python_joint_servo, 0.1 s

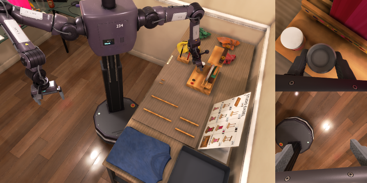R joints 12 118 -19 129 -68 17 125, 321 -400 1159, 0 0 -100, 0 -100 0, 110. L joints 6 92 -101 77 14 -14 -15, 85 737 867, 15 48 -86, 96 -28 0, 49. Torso joints 900. Base. Camera 999 -154 2000, -57 21 -80, 30 95 3
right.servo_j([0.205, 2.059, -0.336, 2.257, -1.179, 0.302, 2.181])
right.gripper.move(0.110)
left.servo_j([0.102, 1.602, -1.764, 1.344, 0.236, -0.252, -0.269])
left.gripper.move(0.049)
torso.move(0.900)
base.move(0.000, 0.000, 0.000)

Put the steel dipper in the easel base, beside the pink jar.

left.servo_j([0.102, 1.595, -1.763, 1.338, 0.235, -0.253, -0.268])
left.gripper.move(0.039)
